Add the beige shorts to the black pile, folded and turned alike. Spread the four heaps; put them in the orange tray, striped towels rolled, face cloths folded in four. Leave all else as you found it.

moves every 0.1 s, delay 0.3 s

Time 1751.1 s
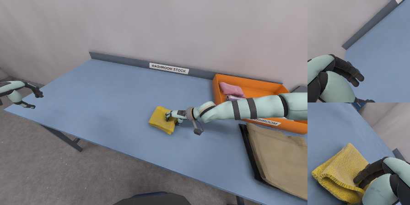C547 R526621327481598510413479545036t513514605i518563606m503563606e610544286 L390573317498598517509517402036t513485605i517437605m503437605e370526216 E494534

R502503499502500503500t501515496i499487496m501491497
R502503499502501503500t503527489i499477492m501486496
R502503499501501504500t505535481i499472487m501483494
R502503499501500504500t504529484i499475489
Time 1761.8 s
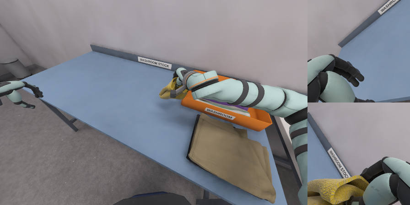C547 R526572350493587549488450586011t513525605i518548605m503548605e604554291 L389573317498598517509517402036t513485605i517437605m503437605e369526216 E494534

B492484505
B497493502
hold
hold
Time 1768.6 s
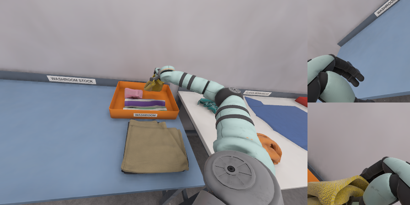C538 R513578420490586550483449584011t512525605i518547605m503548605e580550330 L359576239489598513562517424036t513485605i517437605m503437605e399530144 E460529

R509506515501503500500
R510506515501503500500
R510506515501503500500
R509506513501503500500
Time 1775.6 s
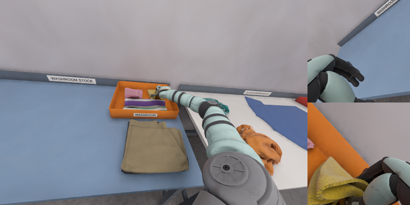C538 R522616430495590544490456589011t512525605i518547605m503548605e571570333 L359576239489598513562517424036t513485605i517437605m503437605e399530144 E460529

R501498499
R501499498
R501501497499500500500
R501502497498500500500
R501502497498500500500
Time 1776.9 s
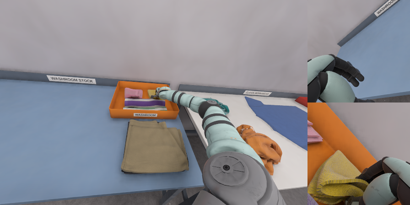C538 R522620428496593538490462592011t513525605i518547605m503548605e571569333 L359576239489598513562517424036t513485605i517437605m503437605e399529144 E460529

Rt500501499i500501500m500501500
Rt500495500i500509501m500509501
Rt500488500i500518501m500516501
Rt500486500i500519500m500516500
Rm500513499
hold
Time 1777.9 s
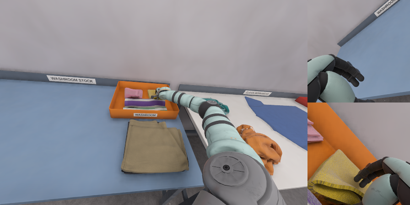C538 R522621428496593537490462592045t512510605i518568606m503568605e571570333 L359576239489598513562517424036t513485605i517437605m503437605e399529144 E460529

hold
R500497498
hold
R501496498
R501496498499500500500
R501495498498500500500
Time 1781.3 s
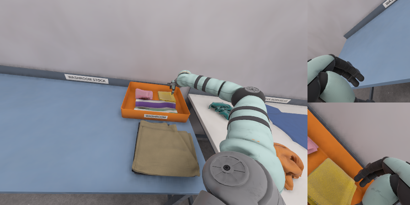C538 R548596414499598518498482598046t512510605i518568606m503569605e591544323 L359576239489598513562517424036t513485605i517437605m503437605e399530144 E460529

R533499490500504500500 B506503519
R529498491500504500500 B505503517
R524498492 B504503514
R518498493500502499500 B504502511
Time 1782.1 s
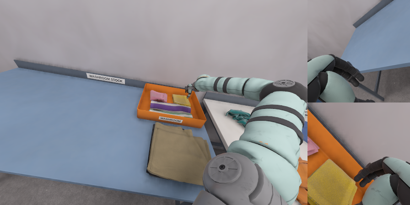C538 R575596407501598518508482598046t512510605i518568606m503569605e599531312 L359576239489598514562517424036t513485605i517437605m503437605e399530145 E460529

hold
hold
hold
R500497499 L500498499
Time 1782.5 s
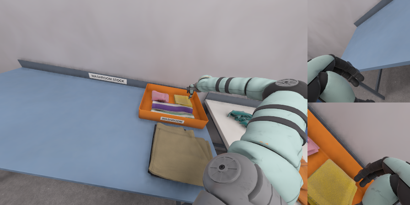C538 R577596406502598518509482598046t512510605i518568606m503569605e599530311 L359576239489598514562517424036t513485605i517437605m503437605e399530144 E460529

Re499502499 L501497498e500505500
R501497498e497504498 L501497498e501510500
Re496506497 Le501515501
Re495506497 Le501517501
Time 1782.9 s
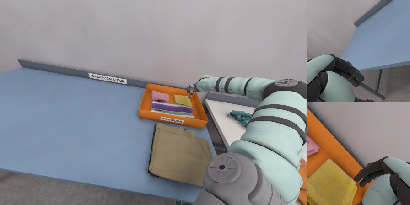C538 R577596406502598517509483598046t512510605i518568606m503569605e599530311 L359576239489598513562517424036t513485605i517437605m503437605e399530144 E460529

Re494506497 Le501517501
R501497499e494507497 Le501517502
R501498499e495508498 L501498498e500516502
Re496507499 L500499499e499512502
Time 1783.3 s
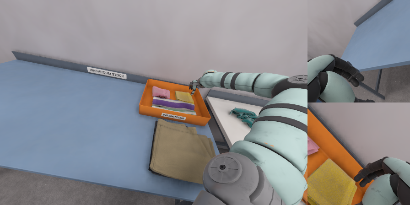C539 R580588402502598517510483598046t512510605i518568606m503569605e601524306 L362568236489598513562517423036t513485605i517437605m503437605e402527141 E460529

R500499499 L500500499e498507503
R500499499
L501498499
hold
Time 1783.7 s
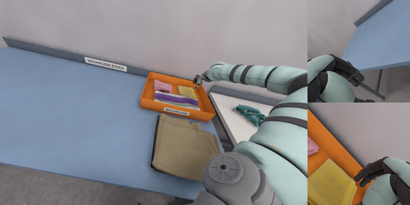C541 R585579398502598517510482598046t512510605i518568606m503569605e602518299 L365559233489598514561517423036t513485605i517437605m503437605e406525138 E460529

hold
R500499499
R497499501500498499500t500505500i500496500m500495500
R491500507501493497500t500506500i500495500
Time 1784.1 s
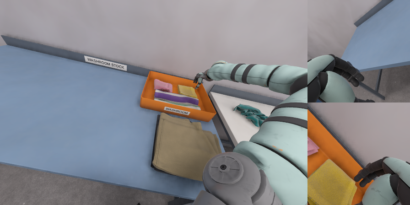C541 R585579398502598517510482598046t512510605i518568606m503569605e602517299 L365558233489598514561517423036t513485605i517437605m503437605e406525138 E460529

R486502511501489495500m500495500 L500499499
R484502513501487495500t500505500i500494500m500495500
R483501514502487495500t500504500m500496500
R483501513502487495500t501506499i499495499m500498499
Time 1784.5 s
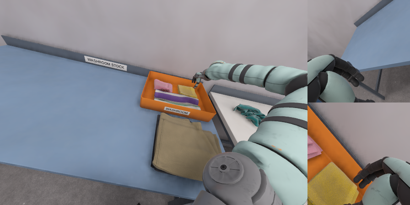C541 R582579400504598518503482598039t512514605i518565606m503565605e602519300 L365558233489598514561517423036t513485605i517437605m503437605e406525138 E460529

R483501513502487494500t500501500i500499500m500499500
R484502513502487494500t500504499i500497499m500498499
R484502513502487495500t501511497i500492498m500495499
R483504513502488496500t500500501i500501500m500499500
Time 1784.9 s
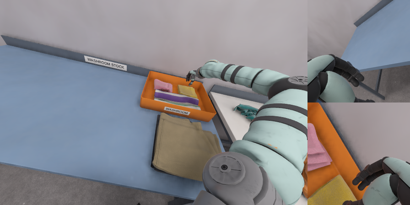C541 R575580406508597521481481596029t513519604i518559605m503561605e601526306 L365558233489598514561517423036t513485605i517437605m503437605e406525137 E460529

R482505513503488497500t500497501i500503501m500501501
R483505513503488497500
R483505513503488496500
R482506513504488496500
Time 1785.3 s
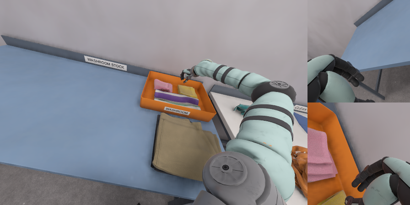C541 R568582412511596525464481591019t513525603i518554604m503557604e599533312 L365558233489598514561517423036t513485605i517437605m503437605e406525137 E460529

R482506512504488497500
R483505513503488497500
R484506512503489497500
R487509509503491498500
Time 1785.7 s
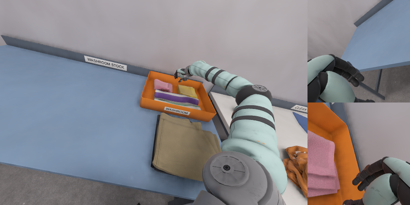C541 R559586419511594532444479580028t513519605i518560606m503560605e594541318 L365558233489598514561517423036t513485605i517437605m503437605e406525137 E460529

R491510507502493498500
R492511507502493498500
R493509505502494499500
R496505502
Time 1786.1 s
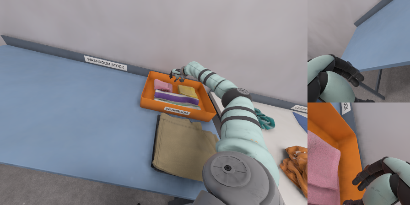C541 R553589424509593536432479571028t513519605i518560606m503560605e588549323 L365558233489598514561517423036t513485605i517437605m503437605e406525137 E460529

hold
hold
hold
hold
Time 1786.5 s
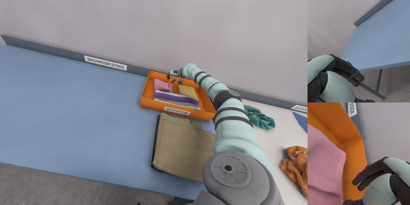C541 R550594427508592538427479565028t513519605i518560606m503560605e584554326 L365558233489598514561517423036t513485605i517437605m503437605e406525137 E460529

E497497
E486487
E476477
E477477
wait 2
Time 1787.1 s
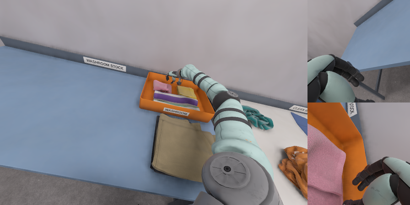C540 R546594428507592539426479563028t513519605i518560606m503560605e582555327 L365559230489598513563517424036t513485605i517437605m503437605e408525136 E459528

hold
hold
hold
hold
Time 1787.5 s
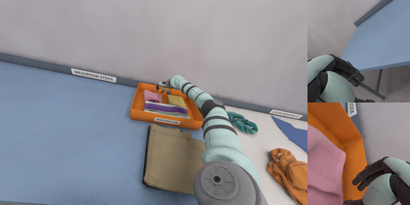C534 R531596430504592539421479557028t513519605i518560606m503560605e575557333 L366561219488598512568517429036t513485605i517437605m503437605e415527128 E454523

R501498498500499499500
R501500498501495498500t500495500i500505500m500505500
R501501497501492497500t500489500i500511500m500511500
R502502496501491495500
R502503496501491495500
R502503496501491495500
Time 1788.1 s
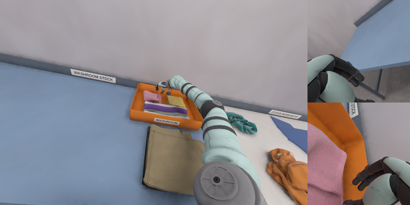C534 R531596430504592540419480554030t513518605i518560606m503560606e574557333 L366561219488598512569517429036t513485605i517437605m503437605e416527128 E454523

R502503496500491495500
R502503496500491495500
R501503496501491495500
R501505496501491496500
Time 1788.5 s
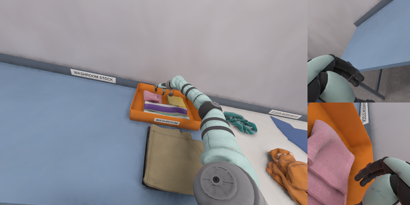C534 R531598429505591542410486542049t513509605i518570606m503570606e573559333 L366561219488598512569517429036t513485605i517437605m503437605e416527128 E454523

R501506496500492497500
R501507496500492496500
R501507496500493497500
R501503497500496498500
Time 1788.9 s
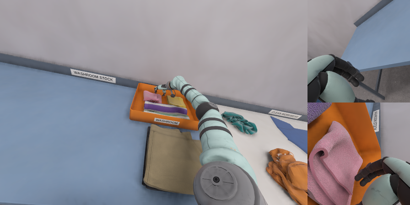C534 R532601428506590543405492529050t513508605i518570606m503571605e571561334 L366561219488598512569517429036t513485605i517437605m503437605e416527128 E454523

R500500498
hold
hold
R501500499
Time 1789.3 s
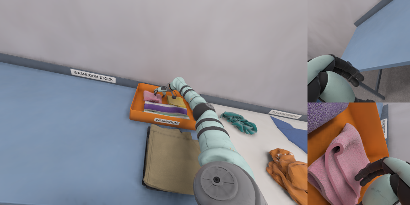C534 R532604427505590544402496519050t513508605i518570606m503571605e569563335 L366561219488598512569517429036t513485605i517437605m503437605e416527128 E454523

R501501499
R500502498
R501502498
R501502499
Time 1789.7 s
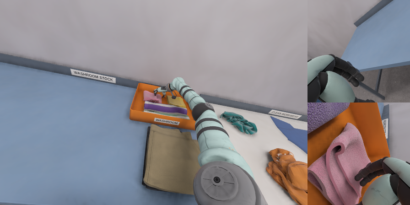C534 R532605427505590543402497519050t513508605i518570606m503571605e568563335 L366561219488598512569517429036t513485605i517437605m503437605e416527128 E454523

R500501499
R500500498
hold
hold
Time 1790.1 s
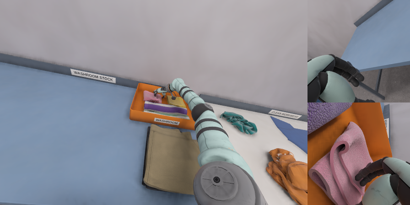C534 R532606427505590543402496519050t513508605i518571606m503571605e568564335 L366561219488598512569517429036t513485605i517437605m503437605e416527128 E454523

hold
R501500499501500503500
R501501499502500505500
hold
R501499498500500501500
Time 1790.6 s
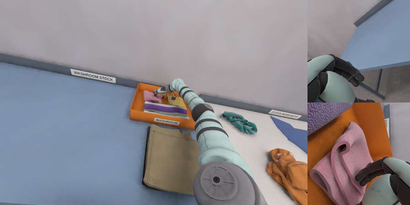C534 R532606427505590543402496519050t513508605i518571606m503571605e568564335 L366561219488598512569517429036t513485605i517437605m503437605e416527128 E454523

hold
R500499499
Ri500500499
hold
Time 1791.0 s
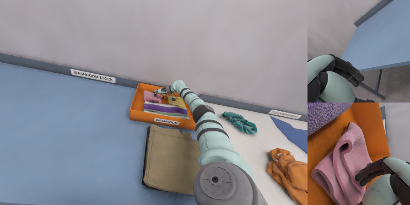C534 R532607427501589545402492519050t513508605i518570606m503571605e570565334 L366561219488598512569517429036t513485605i517437605m503437605e415527128 E454523

Rt500503500i500498500m500497500
R501499499500500501500t500509500i500492501m500491500
R501499498501500502500t500512500i500487501m500488500
R501499498501500502500t500511500m500487500
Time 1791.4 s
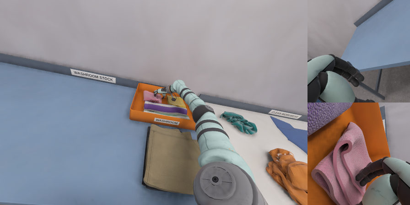C534 R532607427501589545402491519050t513508605i517571605m503571605e569565334 L366561219488598512569517429036t513485605i517437605m503437605e416527128 E454523

R501499499500500502500t500511500i500487500m500487500
R501499499500500503500t500511500i500487500m500489500
R501499499501500503500t500510499i500492499m500494499
R501500499501500502500t501505499i501492499m500496499
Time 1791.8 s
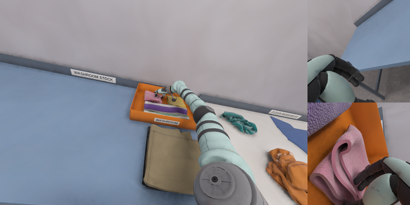C534 R532607427498589545403488519029t513519605i517561606m503558606e570566334 L366561219488598513569517429036t513485605i517437605m503437605e416527128 E454523

R501500498501500502500t501502499
R501499498500500502500t502514496i500486496m500494498
R501500499500500503500t504526490i499480492m501491496
R501500499501500503500t504530486i498478490m501490495
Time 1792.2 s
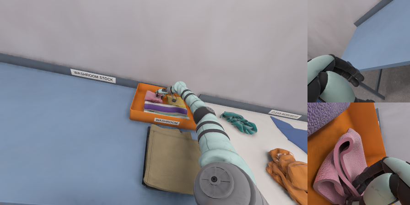C534 R532607427495589546403484519014t512526605i518553606m503550605e571567334 L366561219488598512569517429036t513485605i517437605m503437605e416527128 E454523

R501500499501500502500t503524489i498482492m501491496
R501500499500500502500t502519492i497485493m500493497
R501500499500500503500t502515494i498486495
R501500499501500503500t503512496i500488496m500494498
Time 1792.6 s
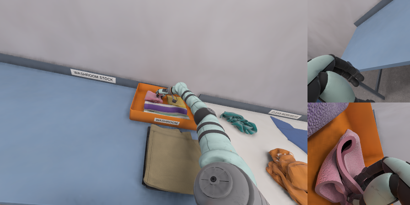C534 R532607427491588547404480519005t513531603i520549605m504548605e572568333 L366561219488598512569517429036t513485605i517437605m503437605e416527128 E454523

R501500499501500502500t502509497i500490497m500495499
Rt502507498i500492497m500496499
Rt502505499i500493498m500497499
Rt501504499i500494498
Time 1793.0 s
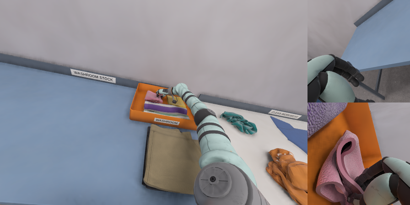C534 R532607427488587548405476519005t512531604i517549606m504548605e572569333 L366561219488598512569517429036t513485605i517437605m503437605e416527128 E454523

Rt501503499m500498499
Rt501503499i500495498
Rt501503500i499496499
Rt501503500
Rt501503500m500499500
Rt501503499
R500498499
R499495499
R499493499501500500500e502495500
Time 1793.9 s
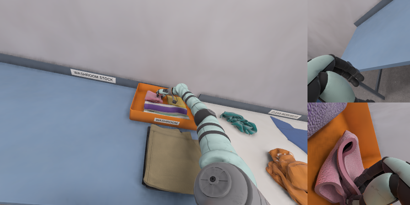C534 R532607427488587548405476519008t512527605i517548606m503547606e573569333 L366561219488598513569517429036t513485605i517437605m503437605e416527128 E454523

R499492498i500497499e503494500
R499491498501500500500
R498490499501500499500
R498491499
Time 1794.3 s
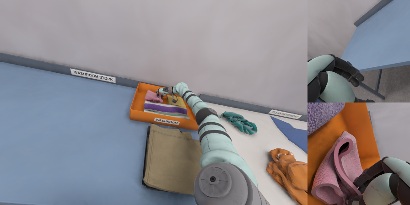C534 R532605427488587548405476519008t512527605i517548606m503547606e574567332 L366561219488598512569517429036t513485605i517437605m503437605e416527128 E454523

R498491499501501498500
R498491500
R498492499500500499500
R499494499500500499500
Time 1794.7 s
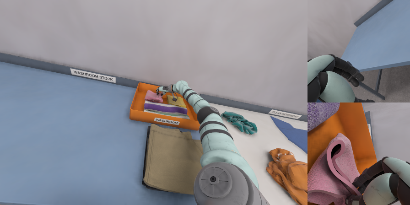C534 R531602427489586549404477519008t512527605i518548606m503547606e574565333 L366560219488598512569517429036t513485605i517437605m503437605e416527128 E454523

hold
hold
hold
hold
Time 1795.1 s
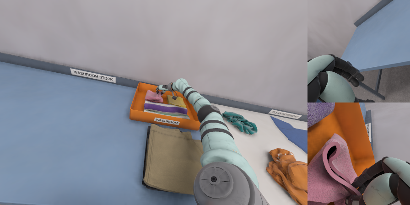C534 R531599427491586550404479519008t512527605i518548606m503547606e574563333 L366560219488598512569517429036t513485605i517437605m503437605e416527128 E454523

R500498498t500497500
hold
hold
hold
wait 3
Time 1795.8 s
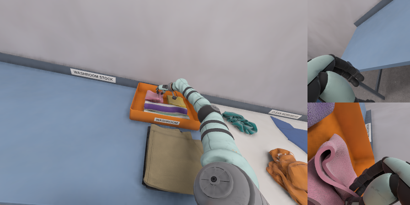C534 R531599427491586550404479519010t512524605i517546605m503546605e574563333 L366560219488598512569517429036t513485605i517437605m503437605e416527128 E454523

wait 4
R500498498
hold
hold
R500499498500500501500t501503500i500507500m500506500
R500501498500500503500t501497500i500512500m500511500
R500501498500499503500
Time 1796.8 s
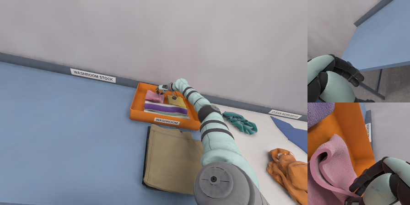C534 R530599427491586550404479519010t512524605i517545605m503546605e575563333 L366560219488598512569517429036t513485605i517437605m503437605e416527128 E454523

R501501498500499503500t500496500m500507500
R501502498500500503500
R500502498500500503500
R500501498500500503500
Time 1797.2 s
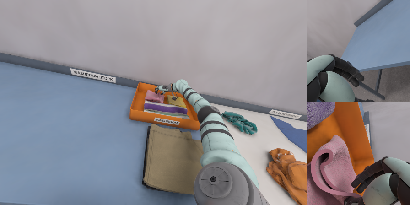C534 R530600427488586549405476519021t513522605i517556605m503556605e575564333 L366560219488598512569517429036t513485605i517437605m503437605e416527128 E454523

R500501499500500503500
R500501498500500503500
R500502498500500503500
R500502498500500504500
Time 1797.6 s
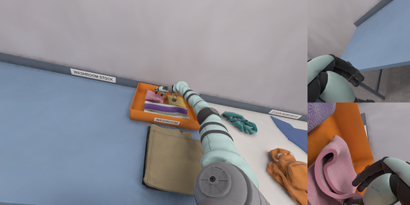C534 R530602427484586549406471519024t513521605i517557605m503558605e575566332 L366560219488598512569517429036t513485605i517437605m503437605e416527128 E454523

R499501498
R498500498501500501500
R497500498
R497500498
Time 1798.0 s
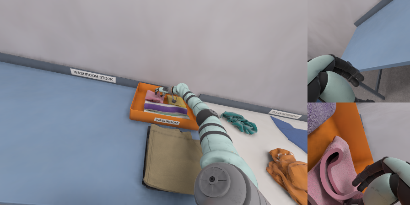C534 R530603427480585549408467519024t513521605i517557605m503558605e575568332 L366561219488598512569517429036t513485605i517437605m503437605e416527128 E454523

R497500498
R497500498
R497500499
hold
